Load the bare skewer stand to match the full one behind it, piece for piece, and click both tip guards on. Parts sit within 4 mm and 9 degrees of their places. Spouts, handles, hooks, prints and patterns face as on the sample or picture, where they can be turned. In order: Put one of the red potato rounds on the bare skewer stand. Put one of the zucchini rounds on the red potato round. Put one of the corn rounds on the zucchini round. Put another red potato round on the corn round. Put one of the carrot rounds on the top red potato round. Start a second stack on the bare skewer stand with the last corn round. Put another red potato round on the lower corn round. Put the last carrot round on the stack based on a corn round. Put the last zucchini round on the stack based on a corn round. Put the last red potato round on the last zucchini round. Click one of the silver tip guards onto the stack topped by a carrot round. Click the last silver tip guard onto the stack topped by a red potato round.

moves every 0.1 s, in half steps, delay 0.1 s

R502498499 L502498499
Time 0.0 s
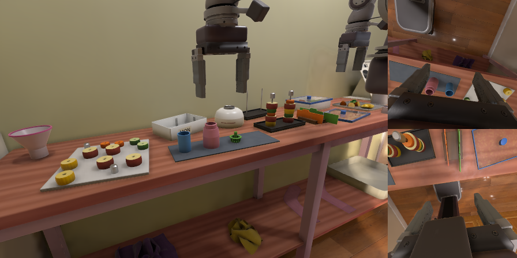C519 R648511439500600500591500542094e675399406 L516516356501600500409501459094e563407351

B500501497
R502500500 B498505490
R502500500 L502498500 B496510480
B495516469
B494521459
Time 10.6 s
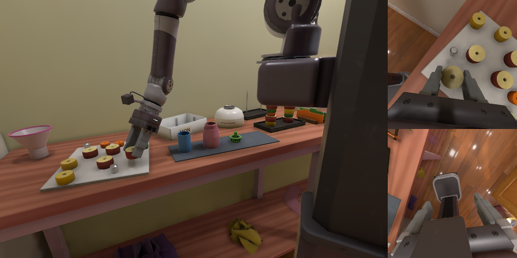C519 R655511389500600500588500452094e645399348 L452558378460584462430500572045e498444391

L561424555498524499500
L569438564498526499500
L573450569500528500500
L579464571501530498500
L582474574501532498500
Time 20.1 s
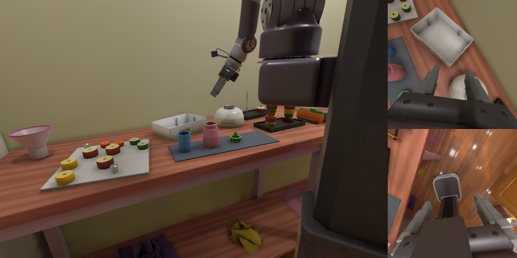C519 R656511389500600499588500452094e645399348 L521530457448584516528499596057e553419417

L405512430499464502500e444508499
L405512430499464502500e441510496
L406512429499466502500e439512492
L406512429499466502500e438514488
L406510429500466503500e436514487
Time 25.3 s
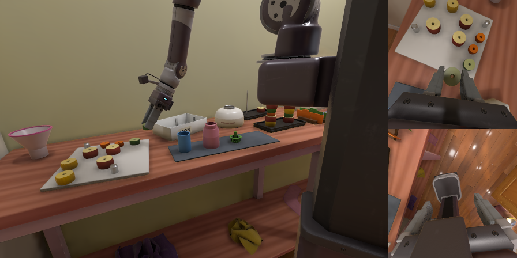C519 R656511389500600499588500452094e645399349 L457548412450584477458499591036e507437407

L577446555500528500500
L583458557500528500500
L587470561500530497500
L589478562500532497500
L589482565501534498500
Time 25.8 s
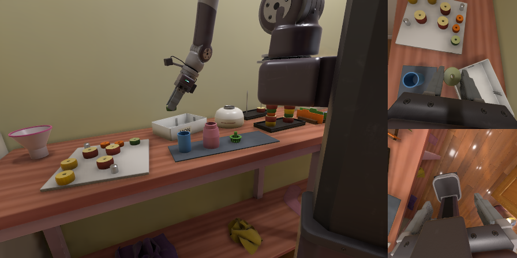C519 R656511389500600499588500452094e645399349 L478536427446584490483500598036e524424409

L592484564500534500500
L593484563500534500500
L592484564501536498500
L591484563500536497500
L591484563500536497500
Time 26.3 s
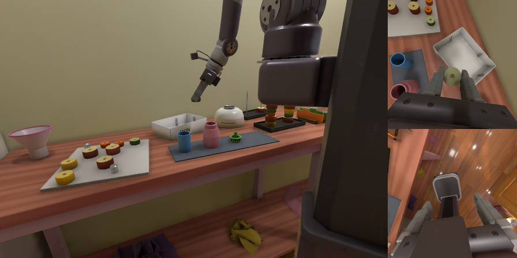C519 R656511389500600499588500452094e645399349 L502532444445583508514500599036e540420412

L592484564501536498500
L592484564501538498500
L592484564500538500500
L593484563500536500500
L594484566501536498500
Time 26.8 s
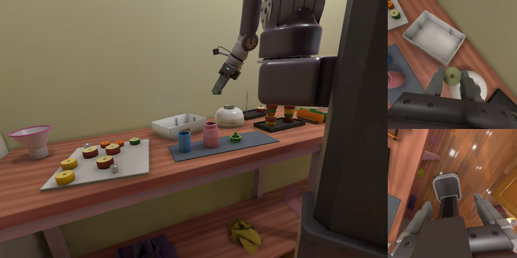C519 R656511389500600499588500452094e645399349 L525528461451583524545501589036e553417414

L592484564501536498500
L593484563501536498500
L593486563501536498500
L593490563500536500500
L595494564500534500500
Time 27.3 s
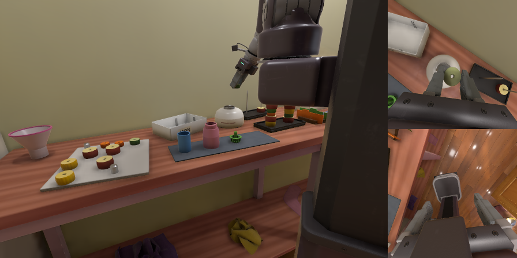C519 R656511389500600499588500452094e645399349 L550525478461584539571500571036e564417417

L595496564501534498500
L595498564501532498500
L593502563501530498500
L593504563501530498500
L593504563501528498500
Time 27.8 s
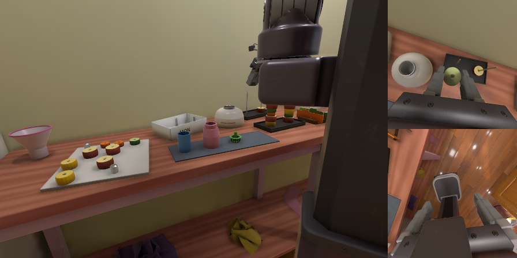C519 R656511389500600500588500452094e645399348 L574525494473584547588501548036e574422424

L591504559501524498500
L586506556501520498500
L569504545
L550502530
L527500514
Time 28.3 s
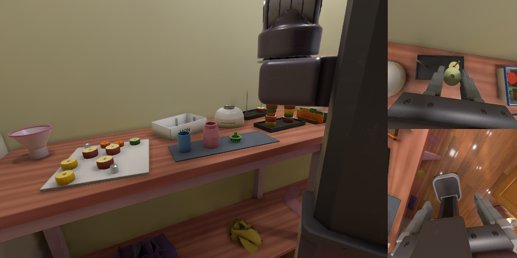C519 R656511389500600499588500452094e645399348 L595527508482584551594500534036e583431430

hold
hold
hold
L498498499
hold
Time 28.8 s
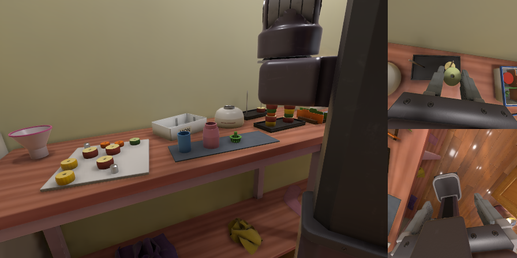C519 R656511389500600500588500452094e645399348 L597527510482584551594500533036e584433431

hold
L497496497
hold
hold
hold
L495500516
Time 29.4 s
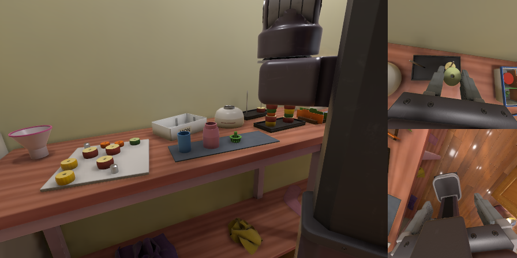C519 R656511389500600499588500452094e645399348 L597527510482584551594500533036e584433431

L489502532
L486504540
L485506537
L490512522
L495514509
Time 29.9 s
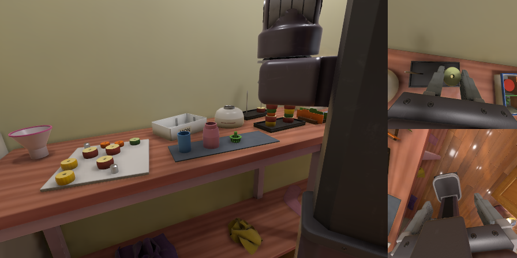C519 R656511389500600500588500452094e645399348 L594528518482584551594500533036e583438436

L500516500
L500520497
L500528497
L500534500
L500550497
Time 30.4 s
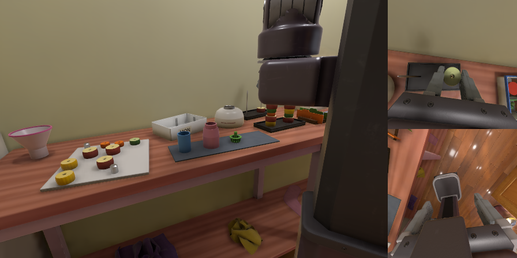C519 R656511389500600500588500452094e645399348 L594534519482584552594500533036e583443438

L500564497
L500572497
L500574500
L500572500500502500506
L500568497
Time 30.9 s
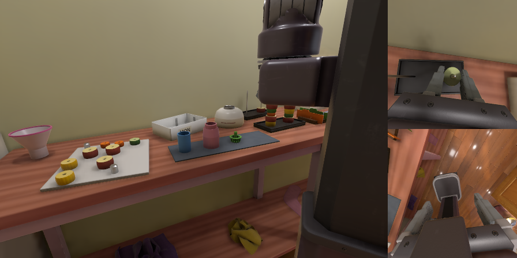C519 R656511389500600500588500452094e645399349 L594548519482584552594500533036e584454441

L500558497
L498544499
L500526500
hold
hold
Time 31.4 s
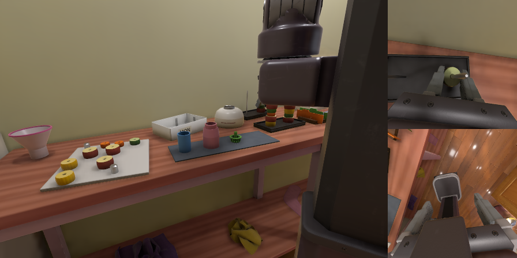C519 R656511389500600500588500452094e645399348 L594560519482584552594500533036e585464442

hold
L500506497500500500523
hold
hold
hold
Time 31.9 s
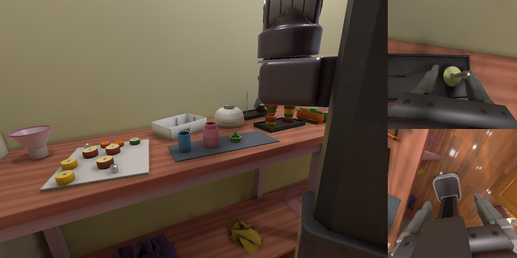C519 R656511389500600499588500452094e645399349 L594562519482584552594500533059e585465442

L500490497
L502476491
L503456487
L506430479
L509410474
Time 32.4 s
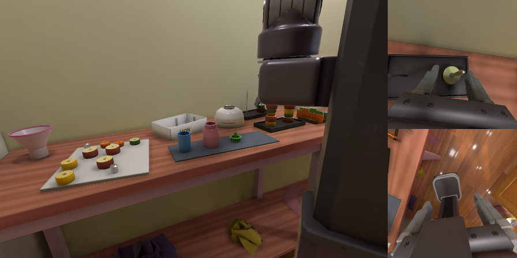C519 R656511389500600499588500452094e645399348 L594559518482584552595500533059e585460441

L508396471
L508392468
L503394464498494499500
L493400461497486500500
L465426451497482500500
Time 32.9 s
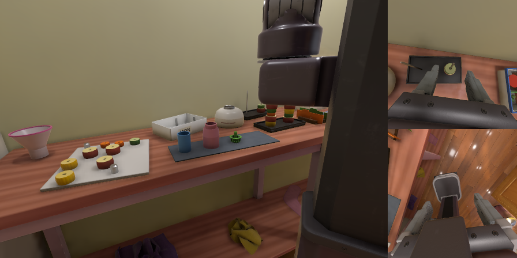C519 R656511389500600499588500452094e645399348 L596531511482583552594499534059e584437433

L435458440499482502500
L414486435500480500500
L406502434500478500500
L405510433497476500500
L404510435499476502500
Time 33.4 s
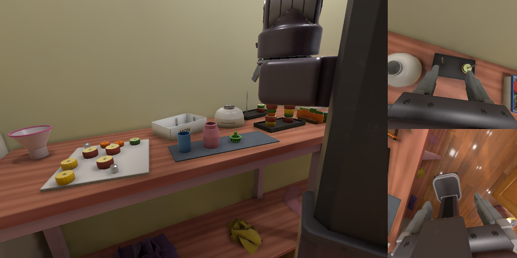C519 R656511389500600499588500452094e645399348 L582521499475584549588499547059e577422424

L404510435499476502500
L405510433499474502500
L405508433499474502500
L405508433500474500500e460488486
L404510435500474500500e460488486
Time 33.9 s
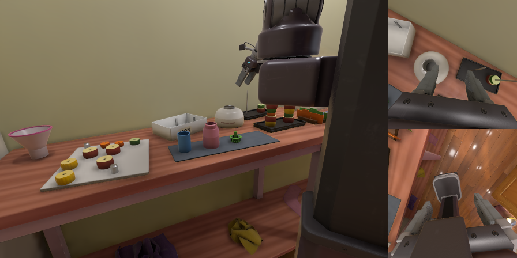C519 R656511389500600499588500452094e645399348 L555524480464584541575500567059e567418418

L404510435499472502500e460494489
L405510433499472502500
L406508432499472502500
L405508433499472502500
L405508433499470502500
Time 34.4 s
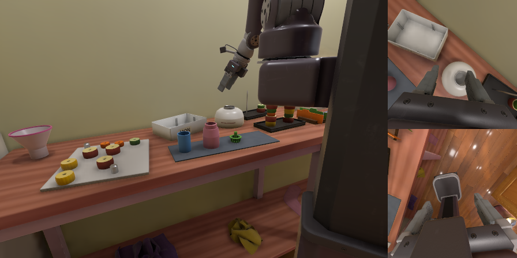C519 R656511389500600499588500452094e645399348 L530527464456584531557499582059e556416414

L405508433499470502500
L406508432500472503500
L406508432500472503500
L406506432500470500500
L406506432500470500500
